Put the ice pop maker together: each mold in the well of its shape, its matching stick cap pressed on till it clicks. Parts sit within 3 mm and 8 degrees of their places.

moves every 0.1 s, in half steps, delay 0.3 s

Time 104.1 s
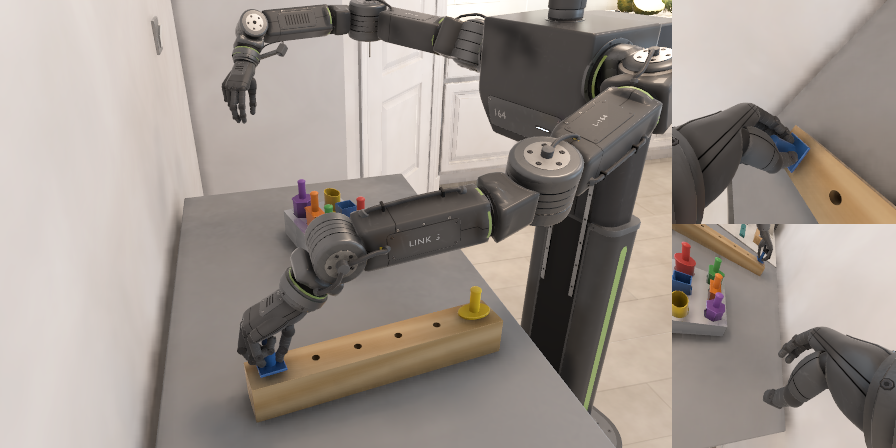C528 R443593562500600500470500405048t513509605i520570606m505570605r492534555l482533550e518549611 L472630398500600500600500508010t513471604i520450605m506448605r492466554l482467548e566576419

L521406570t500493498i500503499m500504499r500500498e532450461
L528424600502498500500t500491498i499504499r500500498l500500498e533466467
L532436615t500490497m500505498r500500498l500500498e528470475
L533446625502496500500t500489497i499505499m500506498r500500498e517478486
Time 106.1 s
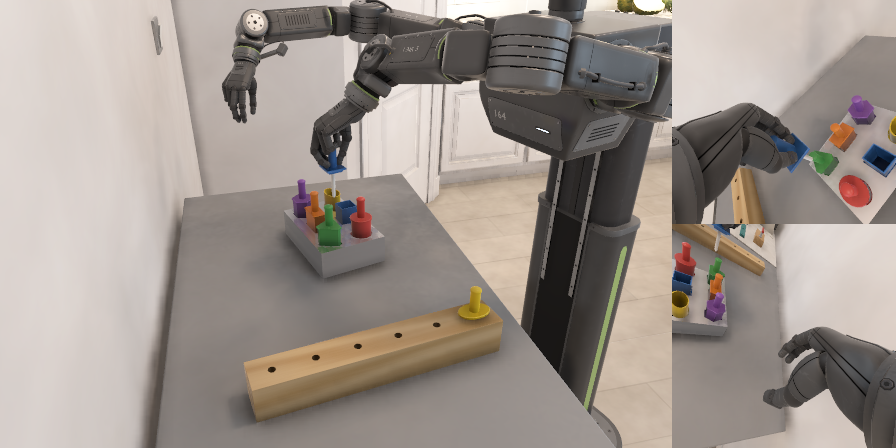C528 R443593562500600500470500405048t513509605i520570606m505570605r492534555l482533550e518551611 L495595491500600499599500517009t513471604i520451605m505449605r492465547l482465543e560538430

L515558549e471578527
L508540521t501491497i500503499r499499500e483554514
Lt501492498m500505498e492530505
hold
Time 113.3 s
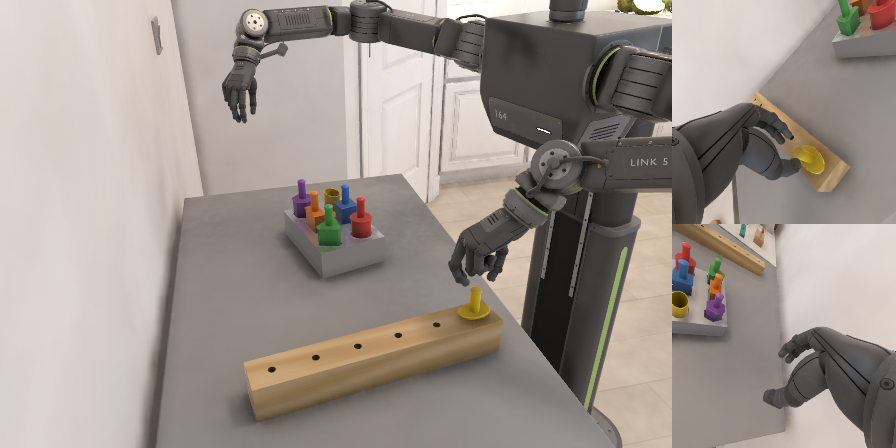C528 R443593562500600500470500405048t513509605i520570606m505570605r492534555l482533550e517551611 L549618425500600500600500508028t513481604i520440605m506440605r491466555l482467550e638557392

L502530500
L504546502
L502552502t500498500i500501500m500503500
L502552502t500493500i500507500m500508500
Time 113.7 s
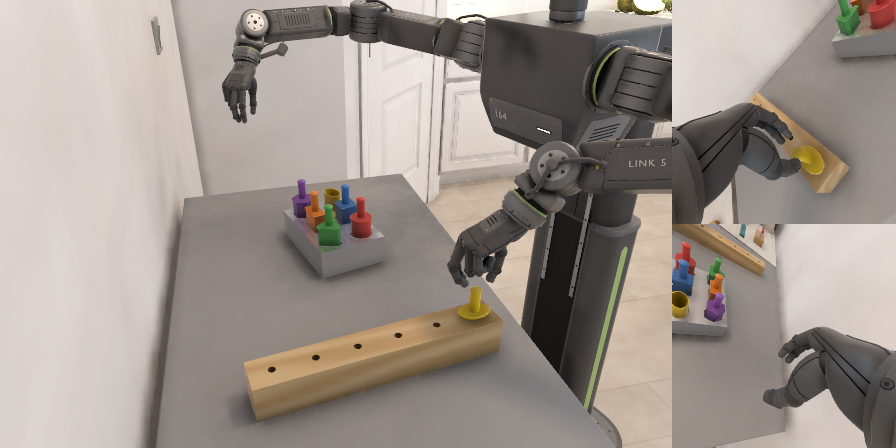C528 R443593562500600500470500405048t513509605i520570606m505570605r492534555l482533550e517551611 L549620426500600500600500508028t513481604i520440605m506440605r491466555l482467550e637557392

L502546500m500506500
L502530500i499502500m499502499
Lt500501500i500501500m500502500
Lt500498500i500504500m500504500
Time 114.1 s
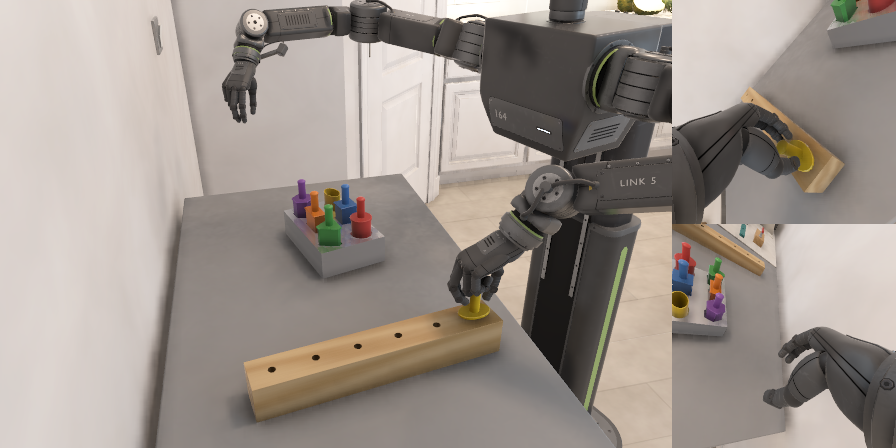C528 R443593562500600500470500405048t513509605i520570606m505570605r492534555l482533550e517551611 L549629426500600500600500508020t513477604i520444605m506445605r491466555l482467550e635559392

Li500504500
Lt500497500i500504500m500503500
L504496500t499500500i499500500m500501500
L504478500t500495499i499501500m500503499r500500499l501500499
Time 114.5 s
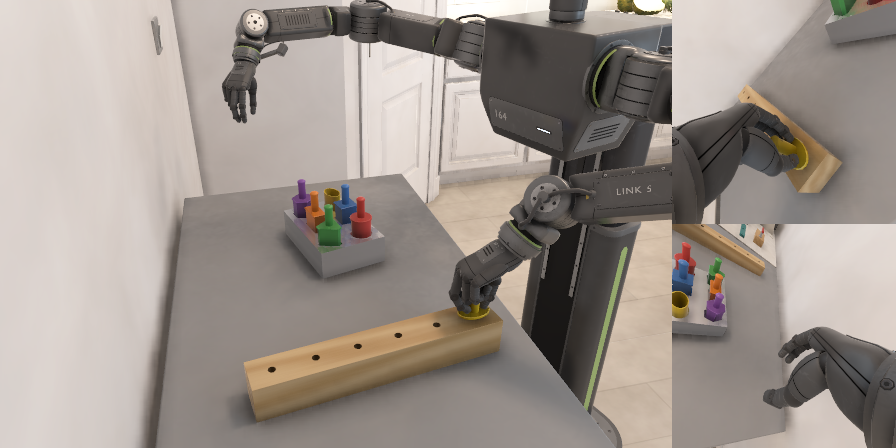C528 R443593562500600500470500405048t513509605i520570606m505570605r492534555l482533550e517551611 L549632426500600500600500508014t513475604i520448605m505449605r491466555l482467550e633560391

L502454500t501490497i499503499m499505498r500500498l501500498
L500420502
L499396508500502500500i500505498m500506497r500500498l501500498
L485390530500510500500t500491497r500500498l501500498
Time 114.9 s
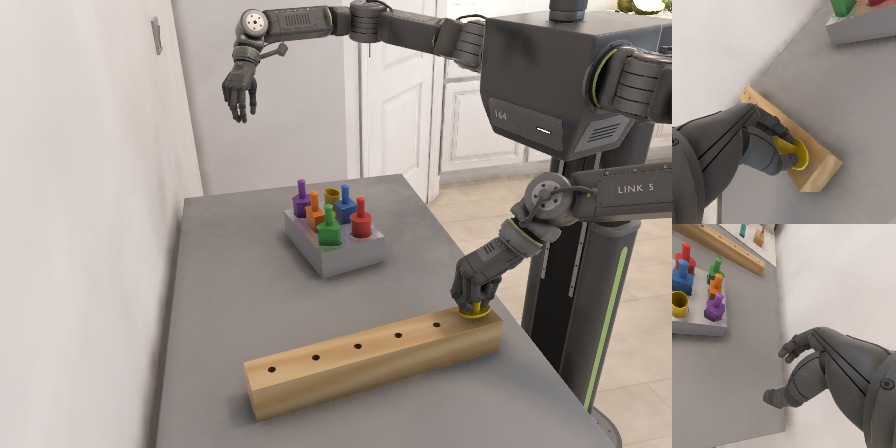C528 R443593562500600500470500405048t513509605i520570606m505570605r492534555l482533550e517551611 L549630426500600500600500508012t513474604i519450605m506450605r491466555l482467549e634560391

L471398555500520500500t500490497i499505498m500507497r500500498e453454497
L456416579500530500500i499504499r500500498l500500498e423444494
L449432590500538500500r500500498l500500498e405442499
L444446598502544500500m500506498r500500498e396446504
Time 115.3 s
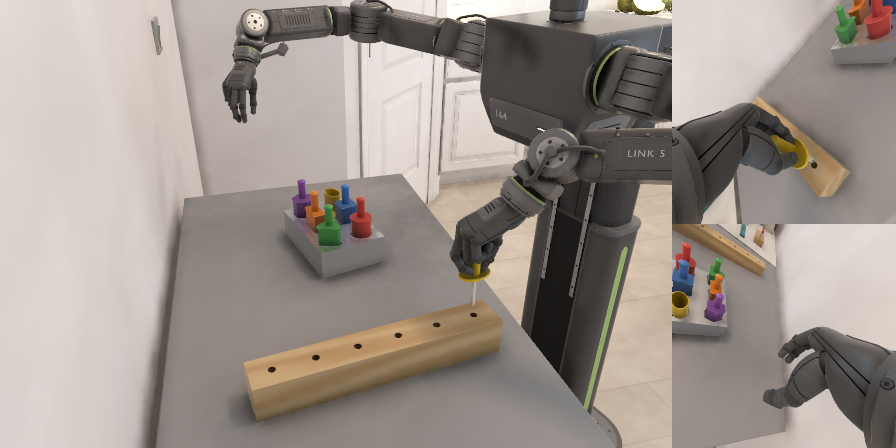C528 R444592562500600500470500405048t513509605i520570606m505570605r492534555l482533550e517551611 L548612428500600500600500505010t513473604i520451605m506450605r491466552l483467547e637556392

L444456602502546500500e391450513
L442462604502546500500r500499498l500499499e386452522
L442468604500546502500
L440470606500546502500
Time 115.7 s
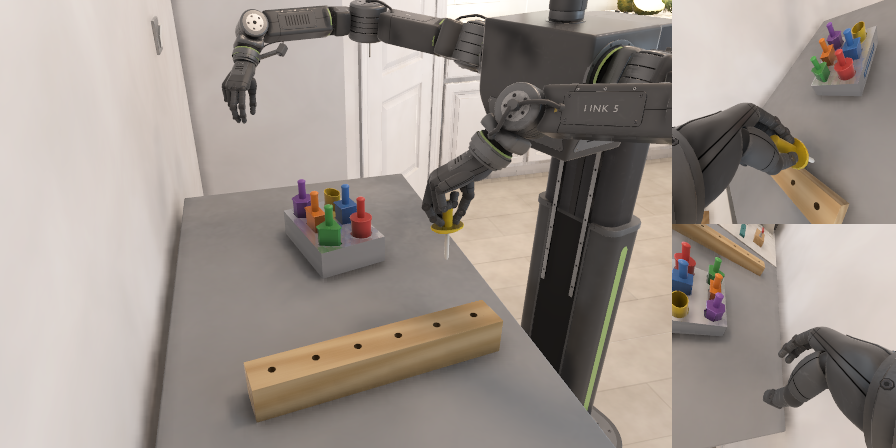C528 R443593562500600500470500405048t513509605i520570606m505570605r492534555l482533550e517551611 L539601444500600500598500482010t513473604i520451605m506450605r492466550l482467545e622547392

L438476607502546502500
L438480607502546502500r500499499l500499499
L438484607502546502500e391492555
L438486607502546502500e394498563
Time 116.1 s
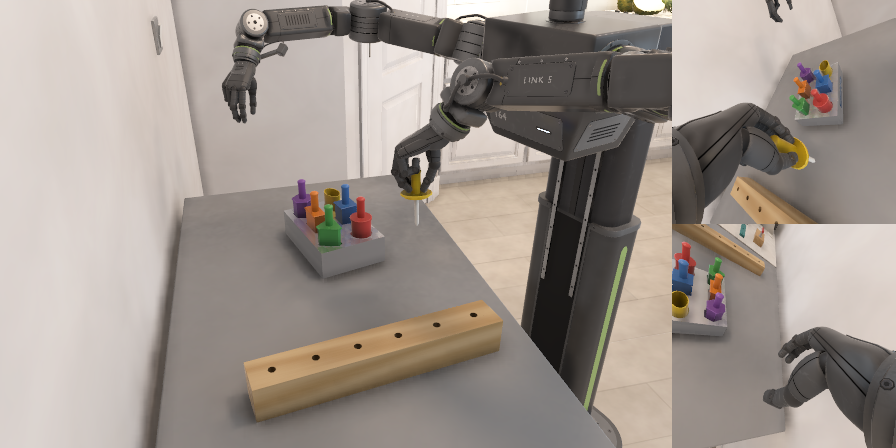C528 R443593562500600500470500405048t513509605i520570606m505570605r492534555l482533550e517551611 L528595463501600499589499455010t513473604i520451605m506450605r492465548l482466544e602539397

L439490609502546502500e394512569
L438496607502546502500e399524572
L438500607502546502500e403532578
L438506607502546502500
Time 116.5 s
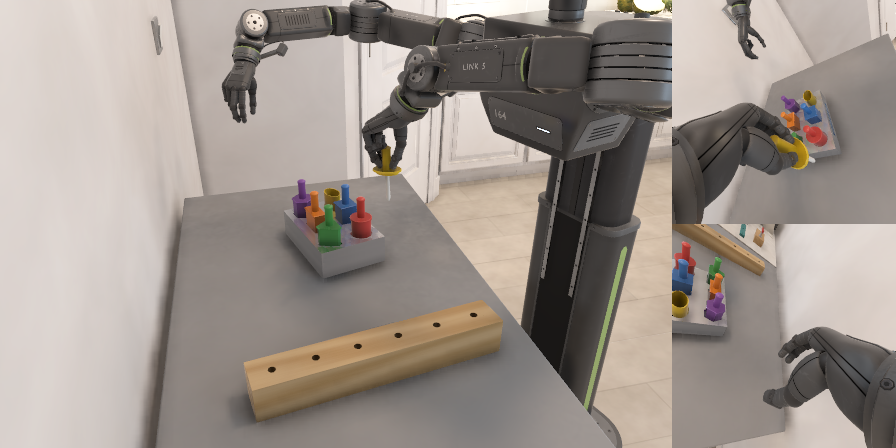C528 R443593562500600500470500405048t513509605i520570606m505570605r492534555l482533550e517550611 L517592482501600499574499432010t513473604i520451605m506450605r492464547l482465543e582536407

L438510607502546502500
L440520604502546502500
L440530603502546502500
L443548596500542502500e437564617
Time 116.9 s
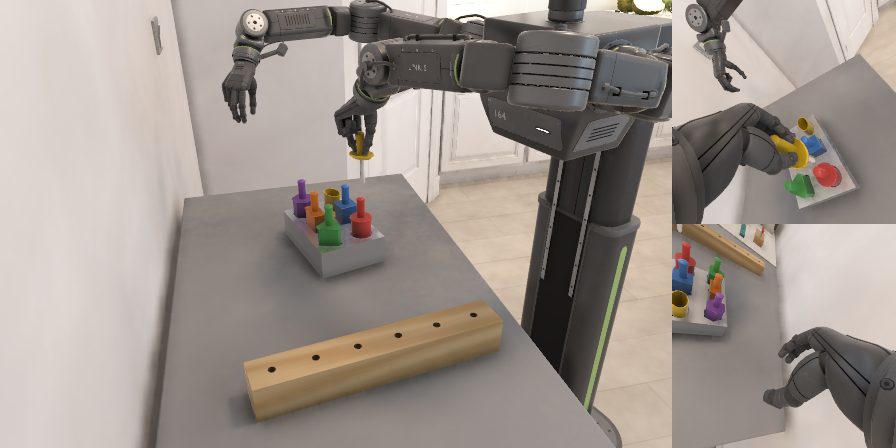C528 R443593562500600500470500405048t513509605i520570606m505570605r492534555l482533550e518550611 L507592501501600499552499414010t513473604i520451605m506450605r492464547l482465543e565541421

L450562587500536502500
L464568564500524504500
L478562538500514504500
L491542515
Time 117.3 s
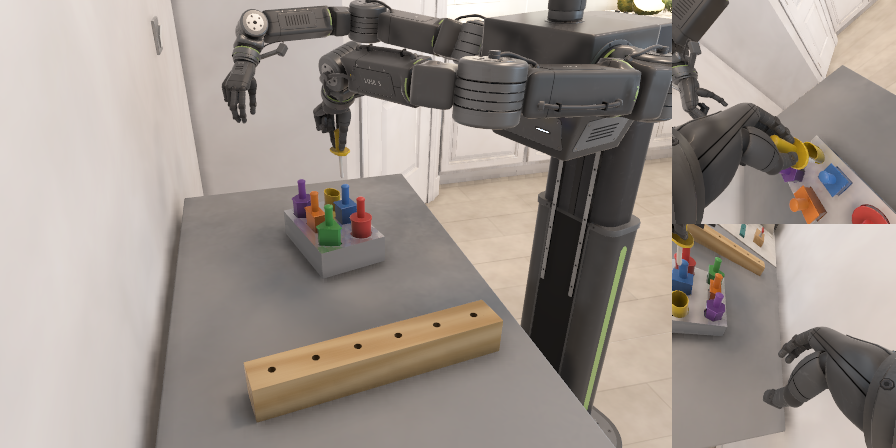C528 R443593562500600500470500405048t513509605i520570606m505570605r492534555l482533550e518551611 L496598520501600500527499404010t513473604i520451605m506450605r492464547l482465543e552551440

hold
L502506498
hold
hold
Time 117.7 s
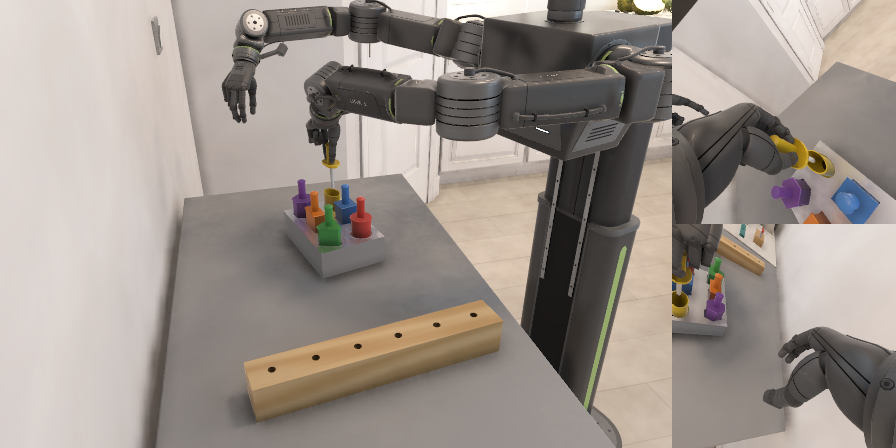C528 R443593562500600500470500405048t513509605i520570606m505570605r492534555l482533550e518550611 L492608527500600500518500402010t513473604i520451605m506450605r492464547l482465543e548560452

Lm499507496
hold
hold
hold
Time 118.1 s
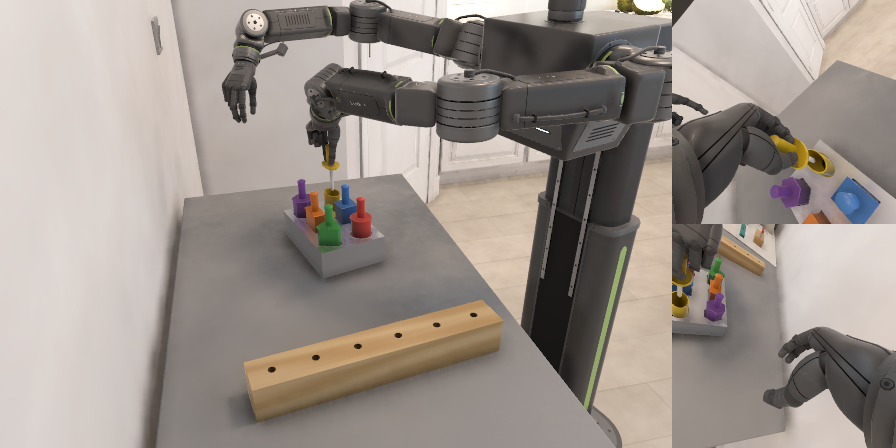C528 R443593562500600500470500405048t513509605i520570606m505570605r492534555l482533550e518551611 L492608527500600500518500402010t513473604i520451605m506450605r492464547l482465543e548560452

hold
L506498497
hold
hold
hold
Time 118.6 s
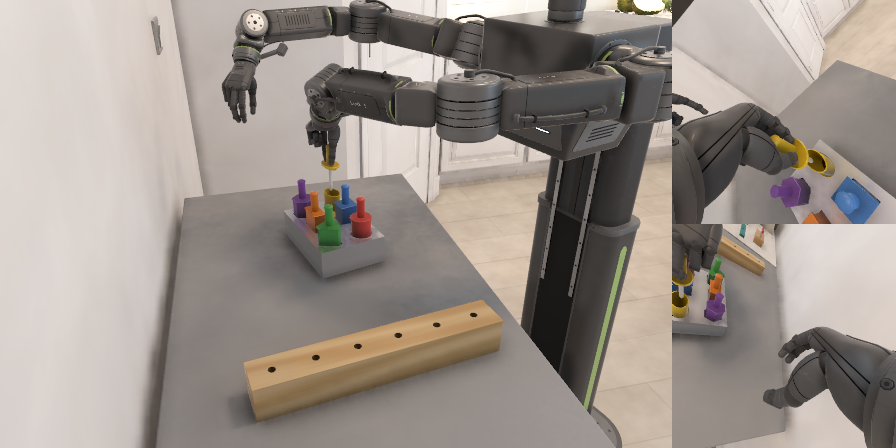C528 R443593562500600500470500405048t513509605i520570606m505570605r492534555l482533550e518551611 L492608527500600500518500402009t513473604i520451605m505451605r492464547l482465543e548560452

hold
L504520498504506498500
L504542498506512497500
L502568498506514497500
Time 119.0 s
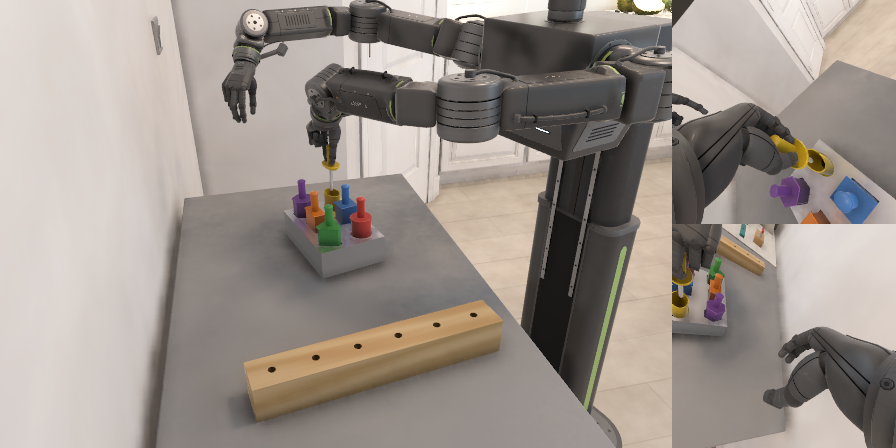C528 R443593562500600500470500405048t513509605i520570606m505570605r492534555l482533550e518551611 L492608527500600500518500402009t513473604i520451605m505451605r492464547l482465543e548560452

L502580500504512500500e500552522
L504572500
L504554500
L506540499
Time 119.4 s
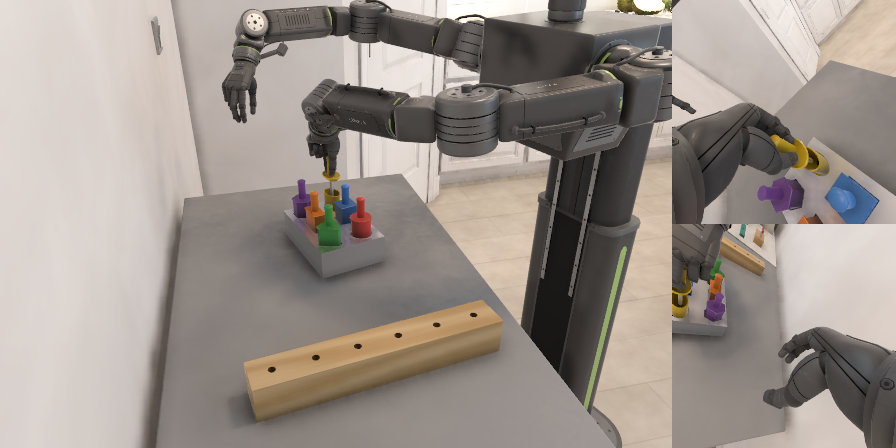C528 R443593562500600500470500405048t513509605i520570606m505570605r492534555l482533550e518551611 L492616526502600502512502401009t513473604i520451605m505451605r492464547l482465543e548566453

L504532500
L504528500t499490497m500505498
Lt501490497
hold
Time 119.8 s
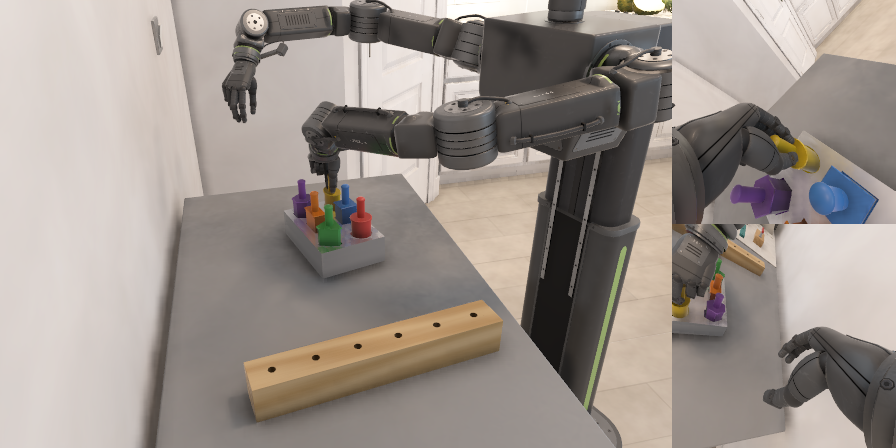C528 R444592562500600500470500405048t513509605i520570606m505570605r492534555l482533550e518551611 L492625527501600503510503401009t513473604i520451605m505451604r492464547l482465543e548572455

hold
hold
L502510498t500492499i499503499m500504499
L502498498t500497500i500501500m500502500
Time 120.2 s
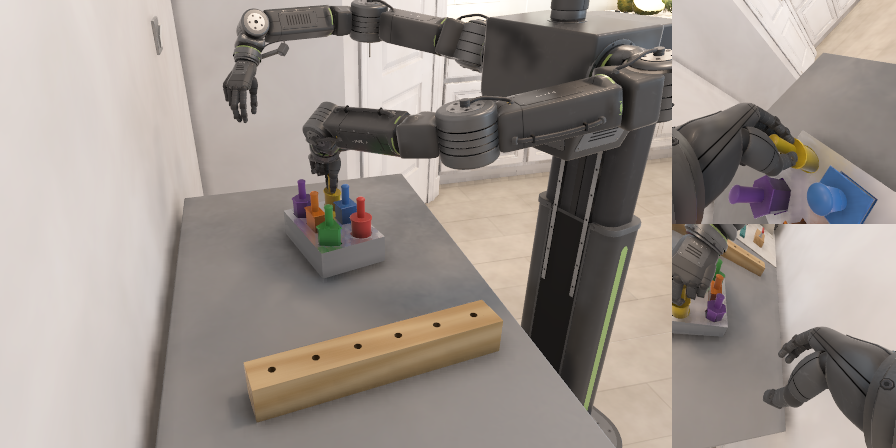C528 R444592562500600500470500405048t513509605i520570606m505570605r492534555l482533550e517551611 L493625527501600503510503401009t513473603i520451605m505450604r492464547l482465543e548572456

L502494500t500501500i500499500m500499500
Lt500502500i500499500
Lt500502500i500498500m500498500
L506492497t500502500i500497500m500497500
L506474497t499506500i500493500m500492500r500500501l500500501
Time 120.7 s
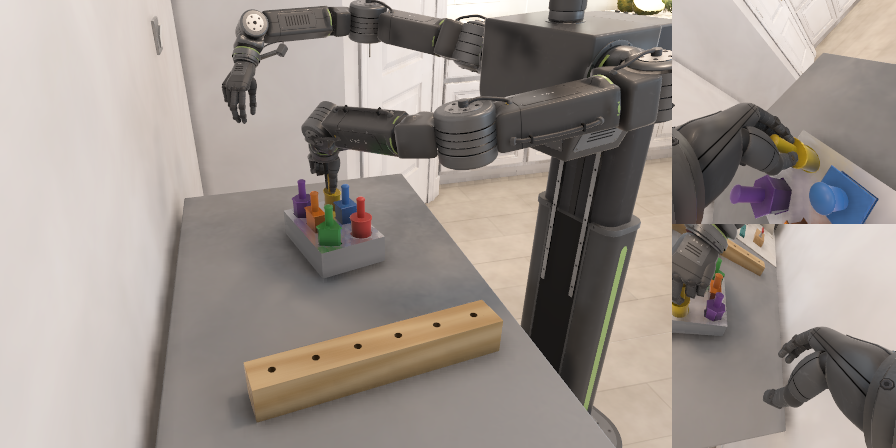C528 R443593562500600500470500405048t513509605i520570606m505570605r492534555l482533550e517551611 L492625527502600503510502401011t514473604i520450605m505450605r492464547l482465543e548572456

L504452498t499503500i500496500m500496500r500501504l501502502
L506424497t500508500i500492500m500493500r500501503l500501504
L509402491500496500500t500512500i500488500m500489500r500503503l500501503
L523400474500484500500t500517501i500484500m500484500r500502503
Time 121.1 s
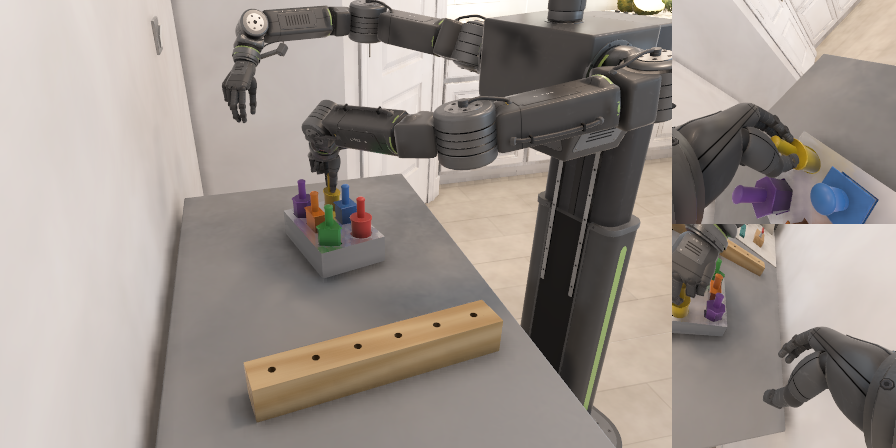C528 R443592562500600500470500405048t513509605i520570606m505570605r492534555l482533550e518551611 L492623527501600503510503401018t513477604i520446605m505445605r492464548l482465543e548571455

L539412452498472500500t500517500i500484500m500484500l500500501
L552430437498462498500t500510500l501500501e535432404
L557444430500456498500r500500501l501500501
L561456430500454498500r500500501l500500501
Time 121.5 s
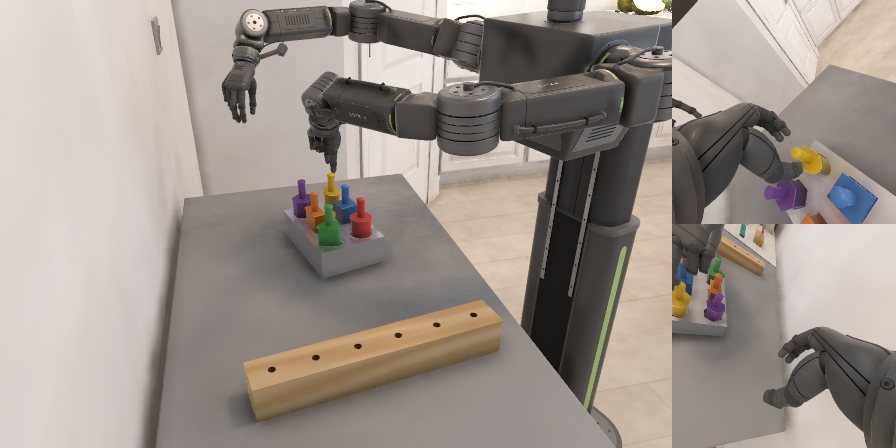C528 R443593562500600500470500405048t513509605i520570606m505570605r492534555l482533550e518551611 L493608525501600503513503401044t513490604i520433605m505432605r492467552l482467547e549563450

L563464427500454498500l500500501
L563468427500454498500r500499501l500500501
L563472425500454498500l500500501e567438429
L563476423498454498500r500499501l500500501
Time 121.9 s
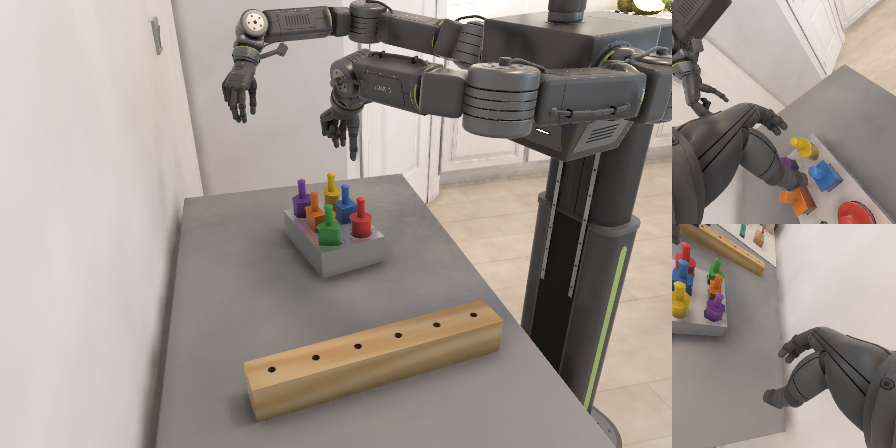C528 R443593562500600500470500405048t513509605i520570606m505570605r492534555l482533550e518551611 L502598513500600502537502407064t513499604i520422605m505422605r492467554l482467548e556551432

L564478421498454498500
L564482421498454498500
L564484421500454498500
L564488421500454498500e582472452
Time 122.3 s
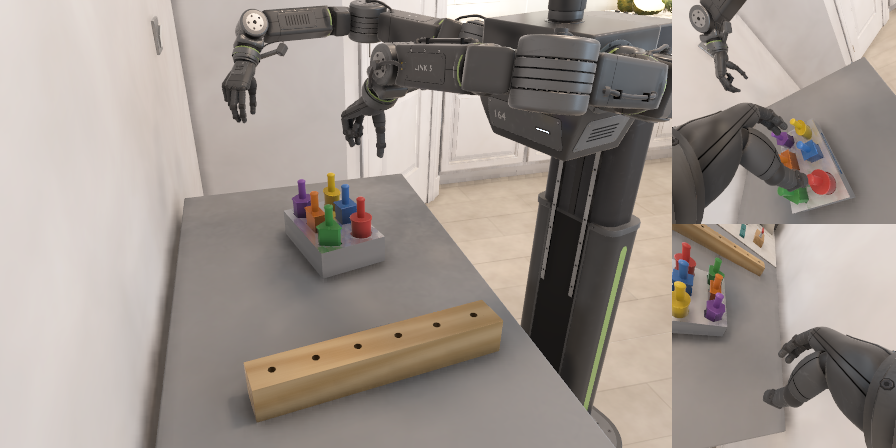C528 R443592562500600500470500405048t513509605i520570606m505570605r492534555l482533550e517550611 L512592500500600502561501421065t513500604i520422605m505422605r492466555l482467549e567540419

L564492421498454498500
L566498421498454498500
L564506421498458498500
L556516432498468500500
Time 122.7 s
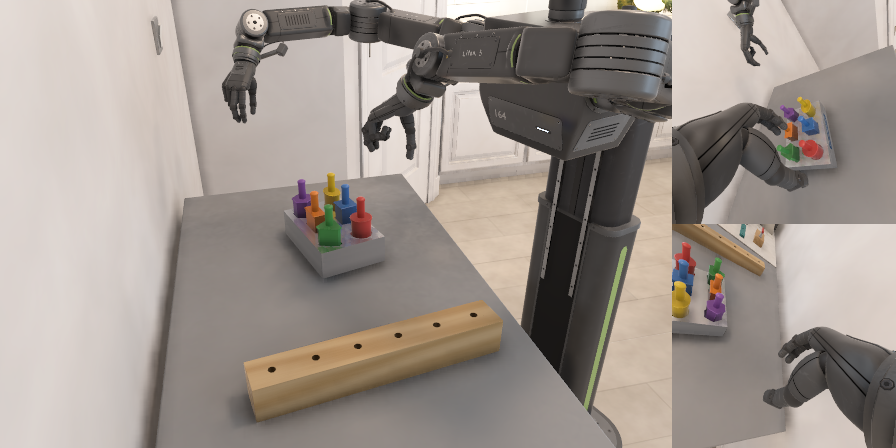C528 R443593562500600500470500405048t513509605i520570606m505570605r492534555l482533550e517550611 L523589486500600501581501441065t513500604i520422605m505422605r492466555l482467550e581534409

L545522445498480500500
L527518467
L515510484500496498500
hold
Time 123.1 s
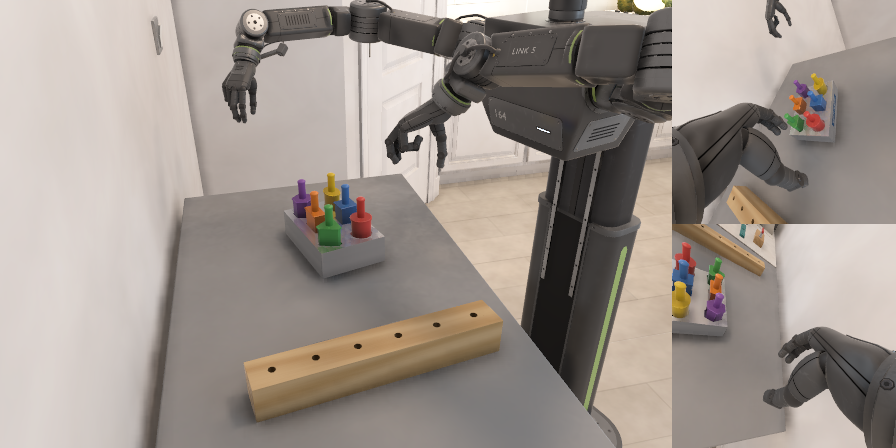C528 R443593562500600500470500405048t513509605i520570606m505570605r492534555l482533550e517551611 L533590473500600501593501463065t513500604i520422605m505422605r492466555l482467550e595534401

hold
hold
hold
hold
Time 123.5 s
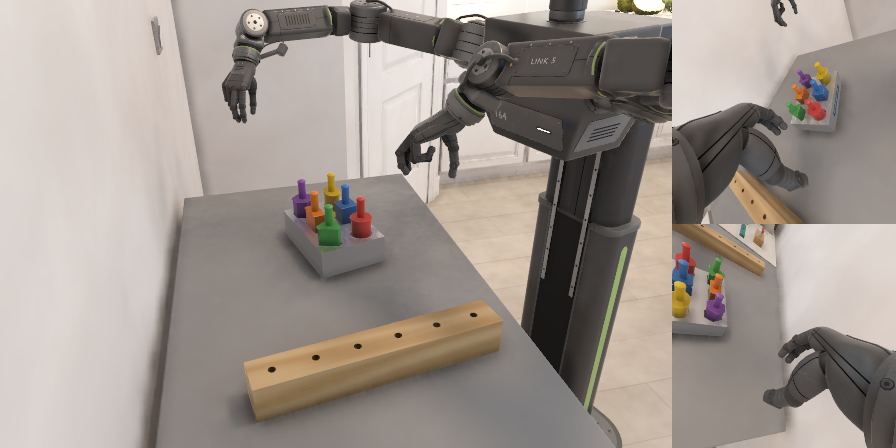C528 R443593562500600500470500405048t513509605i520570606m505570605r492534555l482533550e517551611 L536592469500600501594500467065t513500604i520422605m505422605r492466555l482467550e600536398

hold
hold
hold
hold
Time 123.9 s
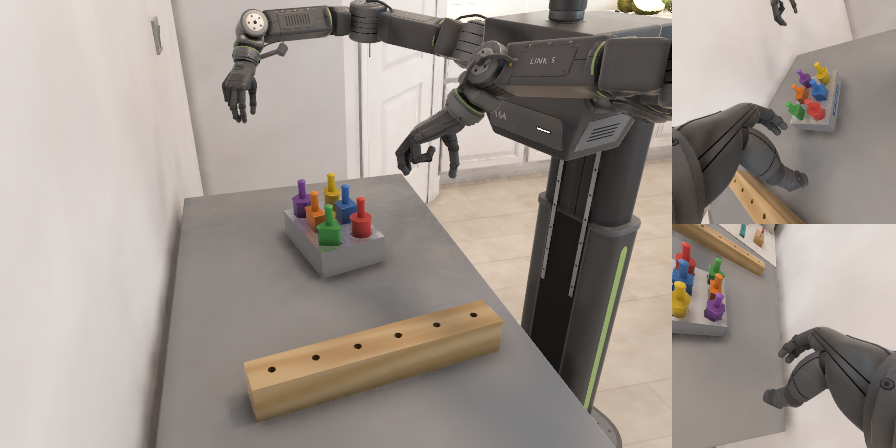C528 R443593562500600500470500405048t513509605i520570606m505570605r492534555l482533550e517551611 L536592469500600500594500467065t513500604i520422605m505422605r492466555l482467550e600536398

hold
hold
hold
hold
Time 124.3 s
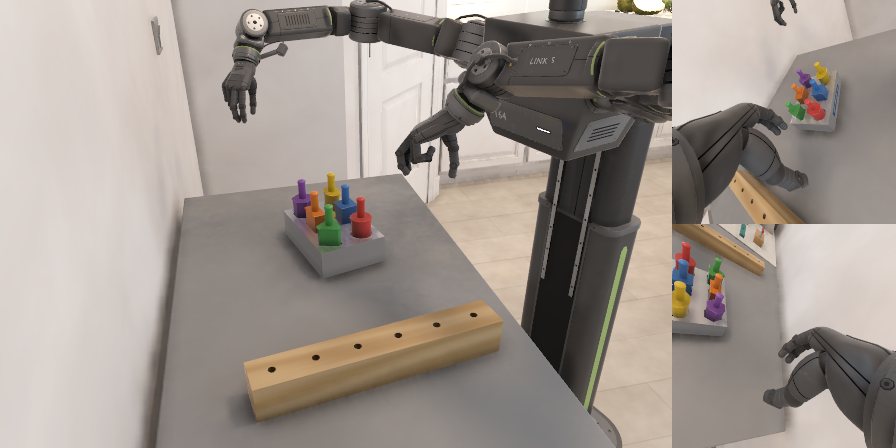C528 R443593562500600500470500405048t513509605i520570606m505570605r492534555l482533550e517551611 L536592469500600500594500467065t513500604i520422605m505422605r492466555l482467550e600536398

done
